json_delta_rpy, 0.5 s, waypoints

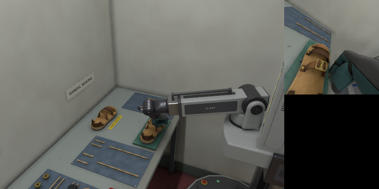R 508 63 875, 1 1 -100, -33 -94 -1, 0, tips 21 44 80, 18 50 119, 6 37 87, -9 31 78, -20 32 71. Base. Camera 156 1114 1758, 34 -79 -51, -92 -40 0

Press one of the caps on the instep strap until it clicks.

{"arm": {"position": {"x": 2.6, "y": -1.0, "z": -30.0}, "rotation": {"roll": 0.1, "pitch": 0.2, "yaw": -0.3}, "thumb": {"thumb_x": 0.2, "thumb_y": 0.9, "thumb_z": 0.4}, "index": {"index_x": -0.1, "index_y": -1.0, "index_z": 0.0}, "middle": {"middle_x": 0.0, "middle_y": -0.2, "middle_z": -0.3}, "ring": {"ring_x": 0.1, "ring_y": -0.3, "ring_z": 0.3}, "little": {"little_x": 0.2, "little_y": 0.0, "little_z": 0.0}}}
